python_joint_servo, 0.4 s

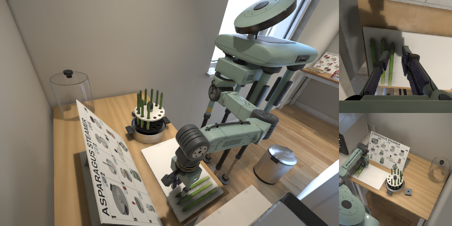R joints -74 99 83 77 -98 -102 168, 697 344 895, -6 -1 -100, 16 -99 0, 29. Torso joints 603. Base. Camera 925 543 1423, -45 -67 -59, -87 47 12
arm.servo_j([-1.299, 1.730, 1.455, 1.336, -1.715, -1.778, 2.924])
arm.gripper.move(0.029)
torso.move(0.603)
base.move(0.000, 0.000, 0.000)

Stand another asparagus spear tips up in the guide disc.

arm.servo_j([-1.301, 1.706, 1.465, 1.348, -1.696, -1.762, 2.917])
